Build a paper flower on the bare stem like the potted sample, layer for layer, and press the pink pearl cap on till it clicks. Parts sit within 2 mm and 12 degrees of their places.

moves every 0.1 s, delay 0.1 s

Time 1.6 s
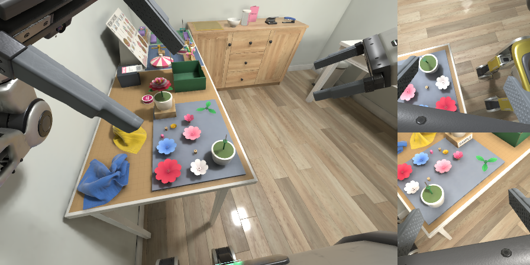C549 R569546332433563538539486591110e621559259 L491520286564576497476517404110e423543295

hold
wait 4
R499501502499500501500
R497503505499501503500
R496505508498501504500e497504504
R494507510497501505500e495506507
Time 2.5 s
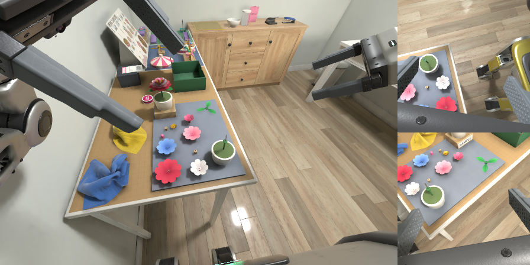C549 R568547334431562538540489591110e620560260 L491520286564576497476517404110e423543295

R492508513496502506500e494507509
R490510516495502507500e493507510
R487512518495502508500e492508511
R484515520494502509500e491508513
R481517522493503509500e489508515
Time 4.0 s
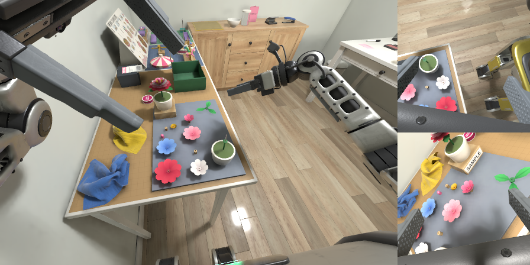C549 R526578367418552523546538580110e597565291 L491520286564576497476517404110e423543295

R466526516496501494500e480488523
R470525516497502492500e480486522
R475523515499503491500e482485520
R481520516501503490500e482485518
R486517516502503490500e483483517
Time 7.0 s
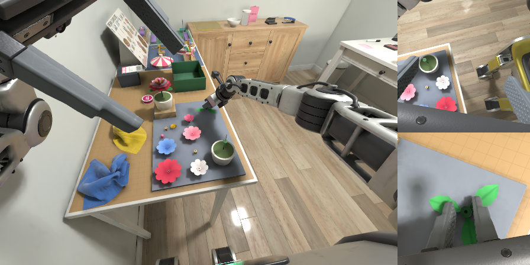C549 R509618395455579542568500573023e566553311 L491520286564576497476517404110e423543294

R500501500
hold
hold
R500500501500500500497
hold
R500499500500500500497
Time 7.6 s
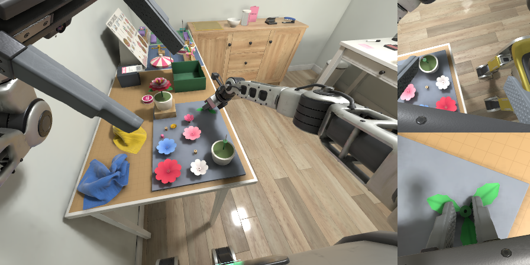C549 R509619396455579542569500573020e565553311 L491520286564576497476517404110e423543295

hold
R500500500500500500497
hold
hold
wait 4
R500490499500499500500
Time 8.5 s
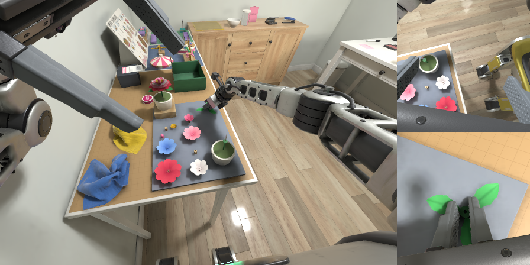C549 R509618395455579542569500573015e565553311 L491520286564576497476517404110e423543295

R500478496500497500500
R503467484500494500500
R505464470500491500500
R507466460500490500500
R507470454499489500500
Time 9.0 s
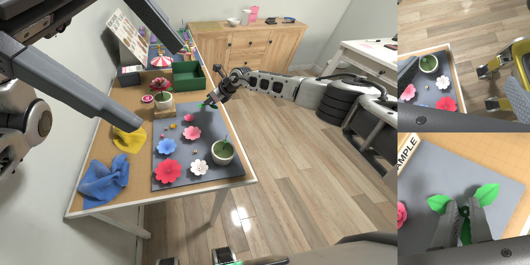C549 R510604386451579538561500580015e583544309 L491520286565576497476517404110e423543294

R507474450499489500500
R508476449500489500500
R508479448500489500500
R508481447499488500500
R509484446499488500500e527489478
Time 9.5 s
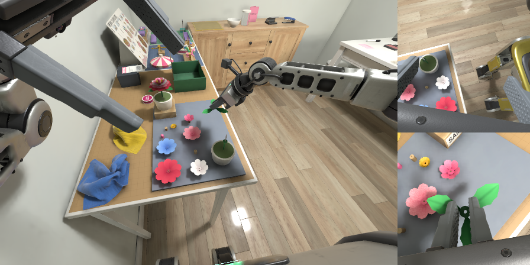C549 R515590359445579527543499590015e603537298 L491520286565576497476517404110e423543295

R509485446499489500500
R508487446499489500500
R508491448499490500500
R507498459499493500500
R504503473499495500500
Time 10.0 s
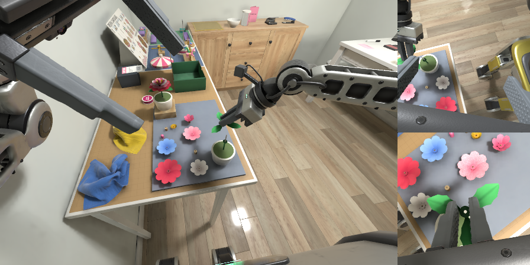C549 R519584330441579516525500597015e615534285 L491521286565576497476517404110e423543294

R502503487
R501501496
hold
hold
R499502500
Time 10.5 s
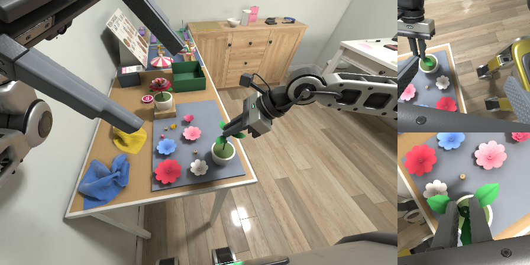C549 R520585325440579513522500597015e616534283 L491521286564576497476517404110e423543294

R499504500
R499505500
R500506500500499500500
R500510500500497500500
R500514500500495500500
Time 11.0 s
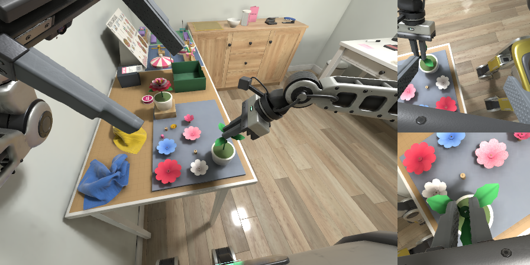C549 R520588325440579512520500598015e616535284 L491521286564576497476517404110e423543294

R500515500500496500500
R500514500
R500509500501499501500
R500505500500499500508
R500502500500500500500
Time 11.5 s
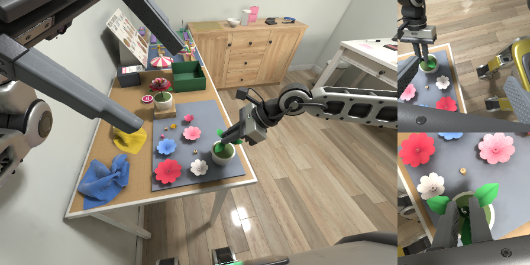C549 R520594325439579509516500599015e615537285 L491521286564576497476517404110e423543294

hold
hold
hold
hold
R500490500
R498481499
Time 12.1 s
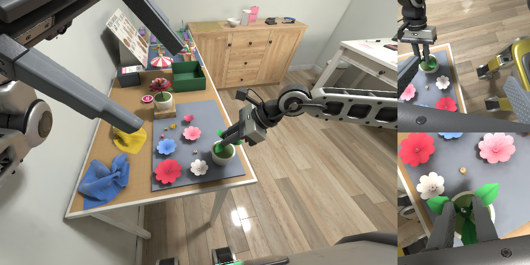C549 R520594325439579510516500599023e615537284 L491521286564576497476517404110e423543294

R487482496499504498500e494491510
R475489493498508496500
R464500490498511495500
R457510487498513495540
R455515486497514494540
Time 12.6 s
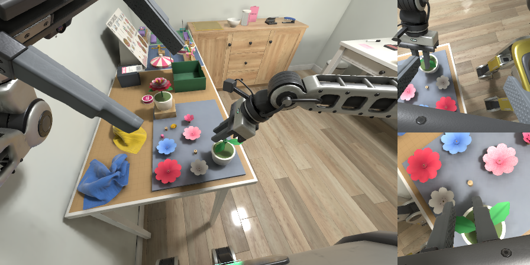C549 R507588321446583515529501596025e604536297 L491520286564576497476517404110e423543295

R455517486497514494540
R456518487497514494535
R457520487497514494500e439515525
R458521487497514495500e438514518
R462521488498513495500
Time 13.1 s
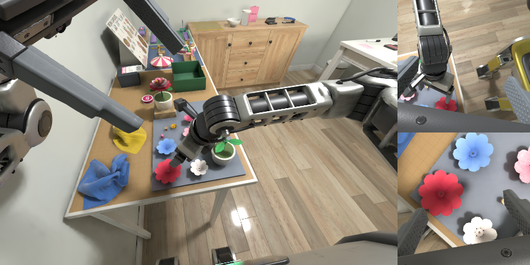C549 R483598314461589523553501585098e572544312 L491520286564576497476517404110e423542295

R473520490499509496500
R483517494499505498500
R493509498
R498502499
hold
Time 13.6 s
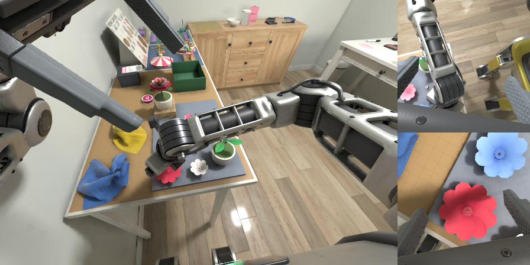C549 R472607310468591526563500578098e559549313 L491520286564576497476517404110e423542295

R500500500500500500500
R500501500
R500506501
R500511501500501500500
R500515501
R499517501
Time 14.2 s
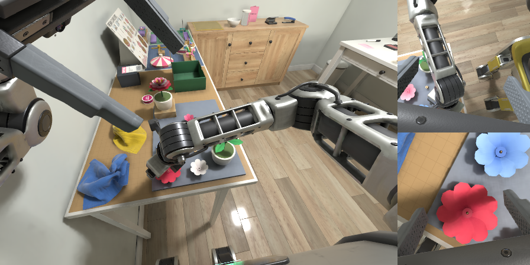C549 R472611310469591526563500577098e559551312 L491520286564576497476517404110e423542295

R500514500
R500509500
hold
R500501500
R500500500500500500497
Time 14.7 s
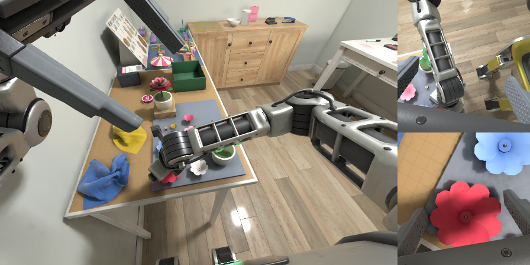C549 R472615311469591526563500577098e559554311 L491520286564576497476517404110e423542295

R500500500500500500496
hold
R500500500500500500497
hold
R500500500500500500497
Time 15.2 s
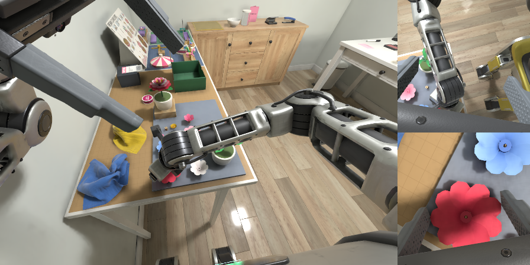C549 R472615311469591526563500577090e559554311 L491520286564576497476517404110e423542295

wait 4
R500500500500500500496
R500500500500500500509
hold
hold
hold
R500500500500500500509
hold
hold
R500490500500501500500
R502479501500502500500
R509467503500505500500
R518460507500507500500e514477505
R527461510500508500500e525474504
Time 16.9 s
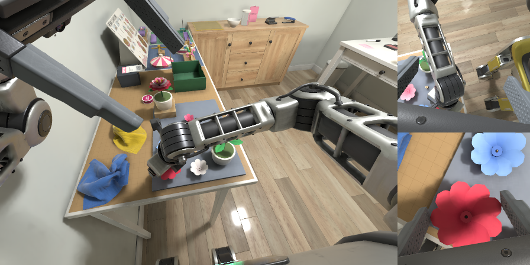C549 R475604312470591528568500574090e562547313 L491520286565576497476517404110e423542295

R535465513500508500500
R541470515500508499500
R544475516500508499500
R545481517500508500500
R547485517500509500500
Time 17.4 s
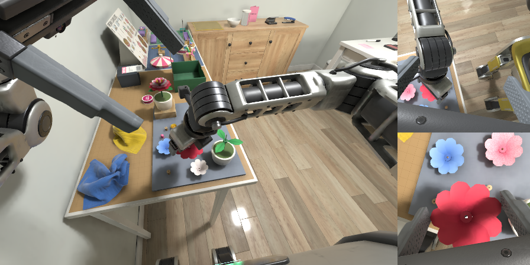C549 R496587319475591532578500563090e584537310 L491520286565576497476517404110e423543295

R547490517499508499500
R545494517500507499500
R534501513500506500500
R522506508
R511505504e508498493
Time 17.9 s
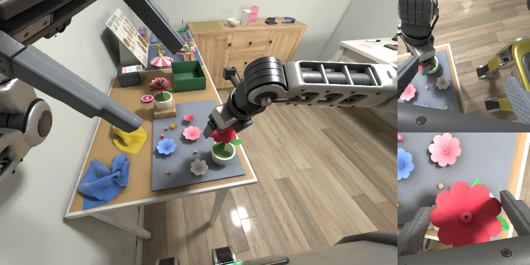C549 R518584328479591535586500552090e602536299 L491520286565576497476517404110e423543295

hold
hold
R500500500500501500500
R500500500
hold
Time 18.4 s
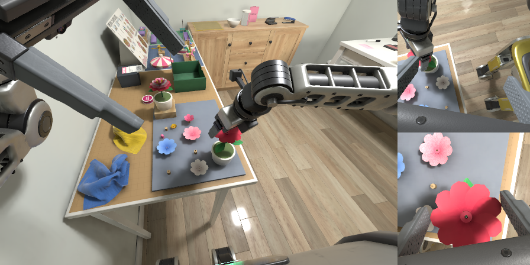C549 R520585328479591535586500551090e603535298 L491521286564576497476517404110e423543294

hold
R500502499
R500503499
R500505499
R500507499
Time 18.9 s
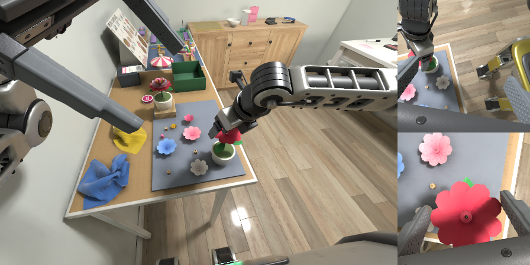C549 R520586328480591535586500551090e603536298 L491520286564576497476517404110e423543294

R500509500
R500511500
R500512500
R500512500
R500509500
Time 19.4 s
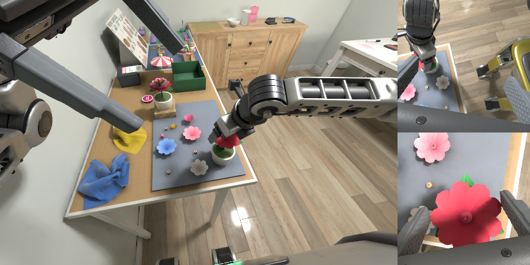C549 R520592328480591535586500551090e603539298 L491520286564576497476517404110e423543294

R500505500500500500510
R500501500500500500508
hold
hold
hold
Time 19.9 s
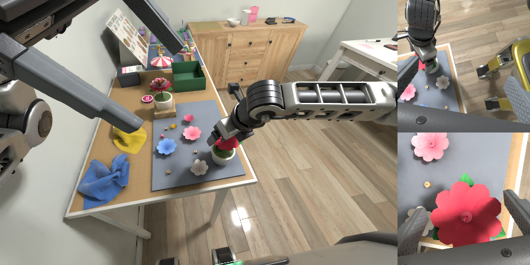C549 R520594328480591535586500551098e603539298 L491520286564576497476517404110e423543294

hold
R500491500
R499483502
R491482508500503500500
R481487516500507500500
R473500523500510500500e466500523
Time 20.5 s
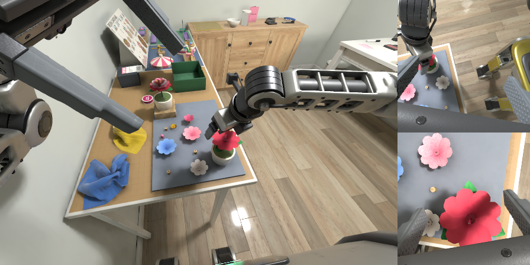C549 R516587331481591536589500546098e598537302 L491520286564576497476517404110e423543295

R468514527500511500486e460506523
R467522527500512500500e458511520
R468525526500512500500
R471527525501512500500
R474528522501511500500
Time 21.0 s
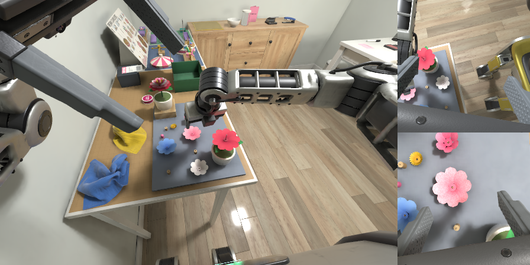C549 R499598346490592539597500525084e575542312 L491520286564576497476517404110e423542295

R482524515501508500500
R490519508500505500500
R496511504
hold
hold
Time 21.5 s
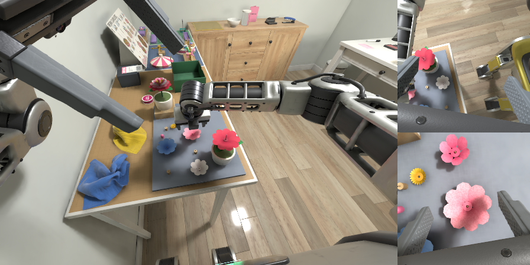C549 R493606350493592540599500517084e566547313 L491520286564576497476517404110e423543295

hold
R501506500
R501511501
R501516501
R500517500
R500514500
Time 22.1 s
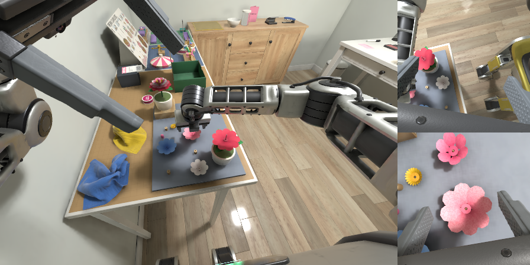C549 R493611351493592540598500517084e566550312 L491520286564576497476517404110e423543295

R500509500
hold
hold
R500500500501500501486
hold
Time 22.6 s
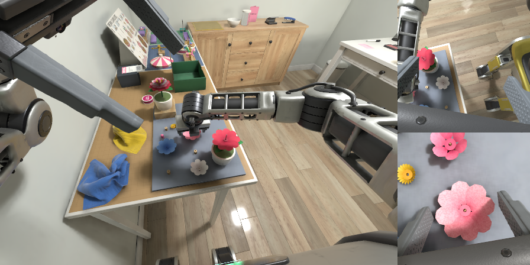C549 R493614351493591540598500517082e566551312 L491520286564576497476517404110e423543295

hold
hold
hold
R500500500500500500497
hold
R500500500499500500490
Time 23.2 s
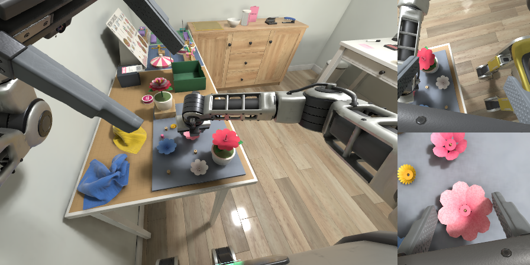C549 R493614351493591541599500517070e566551312 L491520286564576497476517404110e423543295

hold
R500500500500500500503
hold
hold
R500500500500500500497
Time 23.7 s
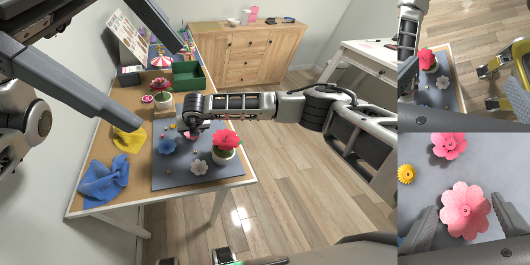C549 R493614351493591540598500517069e566551312 L491520286564576497476517404110e423543295

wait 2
R500500500500500500496
R500500500500500500509
R500500500500500500497
R500500500500500500496
R500500500500500500509
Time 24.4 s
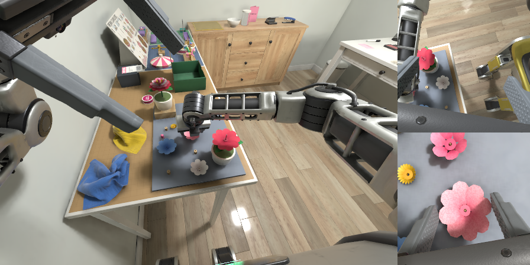C549 R493614351493591540598500517067e566551312 L491520286564576497476517404110e423543295

R500500500500500500497
hold
R500500500500500500509
hold
R500500500500500500497
R500500500500500500509
R500500500500500500509
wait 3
R500500500500500500509
hold
R500500500500500500509
hold
R500500500500500500509
hold
hold
R500490500500500500509
R501479499500499500500
R505468496500498500500
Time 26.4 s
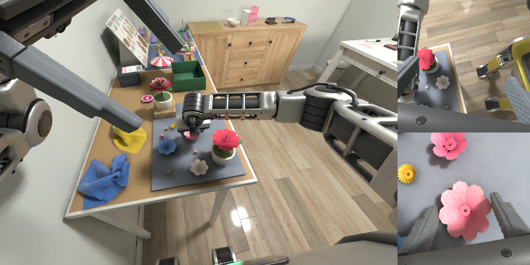C549 R493611351492591540598501518067e567549312 L491520286564576497476517404110e423543294

R511460490500498500500
R519459484500498500509
R525464479500497500500
R531470474499497500500
R534476471499497499500
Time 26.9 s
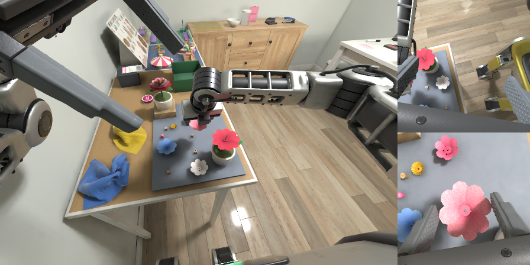C549 R501593344490591540598501522067e578541311 L491520286565576497476517404110e423543294

R535482470499497499500
R534488471500498500500e537490481
R528494476500498500500
R519499483
R509502492
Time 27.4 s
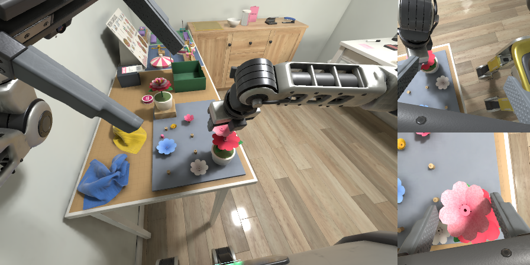C549 R519584329488591540596501527067e597536302 L491520286565576497476517404110e423543295

R503502498
hold
R500500500
hold
R500501499
R500503499
R500505499
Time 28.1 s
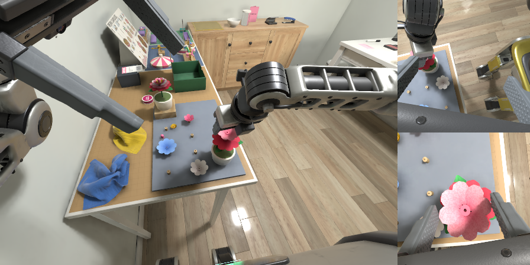C549 R522584326489591539596500527067e600536300 L491520286564576497476517404110e423543294

R500506500
R499508500
R499510500
R500511500500500500509
R500510500
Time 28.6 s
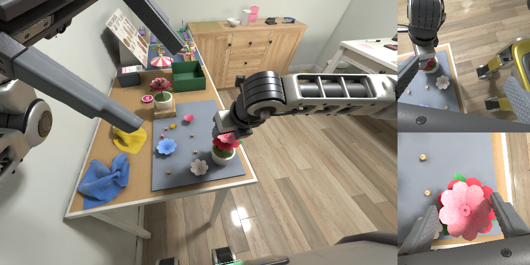C549 R521589326489591539596500527067e600539300 L491520286564576497476517404110e423543294

R500507500
R500504500500500500517
hold
hold
hold
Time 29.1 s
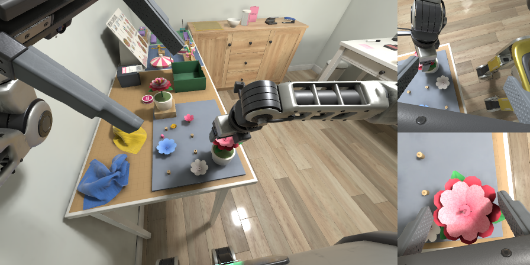C549 R521591326489591539596500527084e600540300 L491520286564576497476517404110e423543294

R500490500
R499480498500501500500
R493475487500506500500
R484476475500512500500e473489520
R477490466500515499500
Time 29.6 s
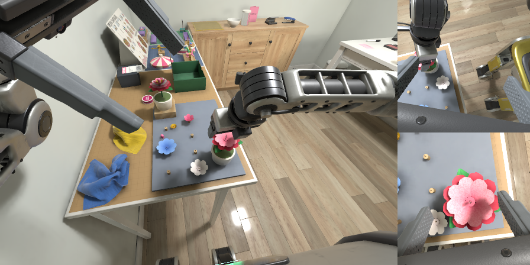C549 R518581320492591540598501518084e594536305 L491520286564576497476517404110e423542295

R472507464499516499484e447502526
R471523470499516500500e444502521
R472534480500516500500e446503515
R479541496500516500500e460507508
R485541510500515500500e476513503
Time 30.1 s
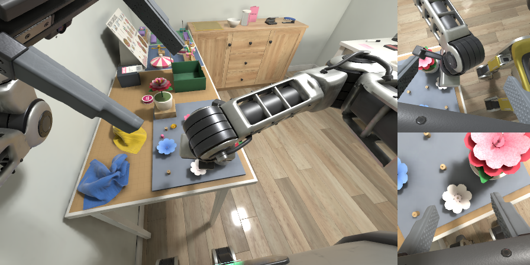C549 R504595308506591541599499487068e566538315 L491520286564576497476517404110e423543295

R492533515500511501500
R496521514500506501500
R499510508
R500503503
hold
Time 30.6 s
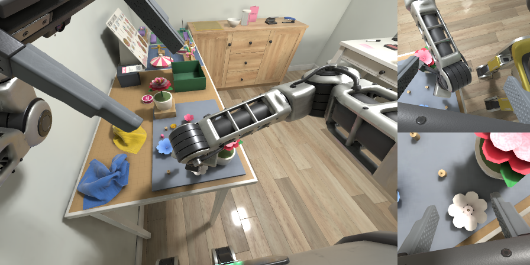C549 R501605313510591540597500476068e563542314 L491520286564576497476517404110e423542295

hold
R501505500500501500500
R501511500
R500515500
R500516501
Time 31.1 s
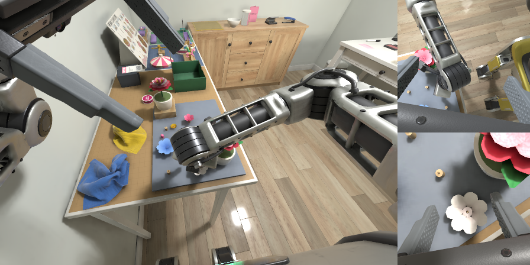C549 R501609314510591540597500476068e563545314 L491520286564576497476517404110e423542295

R500514500
R500509500
R500504500
hold
hold
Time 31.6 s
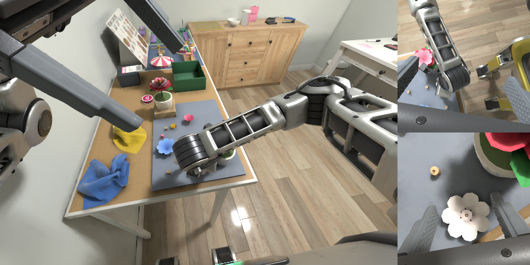C549 R501614314510591540597500476068e563547313 L491520286564576497476517404110e423542295

R500500500499500500487
hold
hold
hold
hold
hold
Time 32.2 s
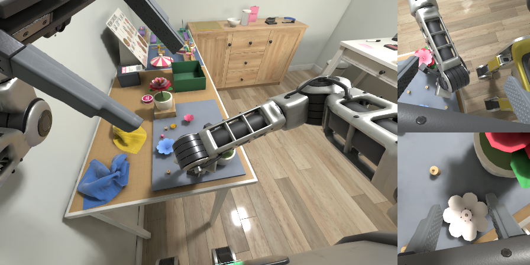C549 R501614314510592539597500476056e563547313 L491520286564576497476517404110e423542295

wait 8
R499490499500499500500
R498479499500497500500
R498467499500494500500
R498458500500492500500
R503454503500490500500e510469502
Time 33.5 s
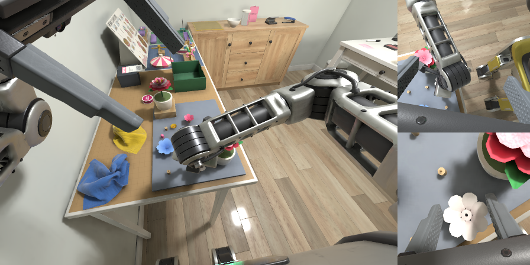C549 R501602313507592539598500482056e565540315 L491520286565576497476517404110e423542295

R509454507500490500500
R519461514500490500500
R529471521500489500500
R535484525500490500500
R535495524500491499500
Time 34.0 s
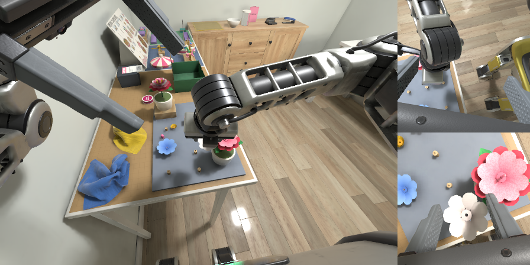C549 R511582321499591540600501502056e585528310 L491521286565576497476517404110e423543294

R528503519500493499500
R519506513500496500500
R509505507500498500500
R503502502
hold
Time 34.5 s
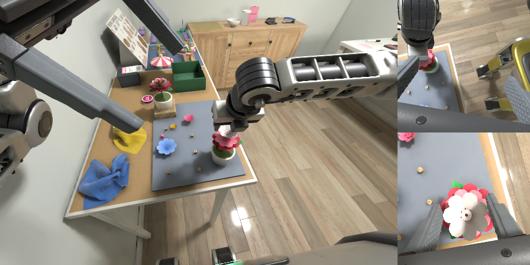C549 R522583328495592540599500512056e596529304 L491521286564576497476517404110e423543294

hold
R499502499
R499504499
R499505499
R499506499
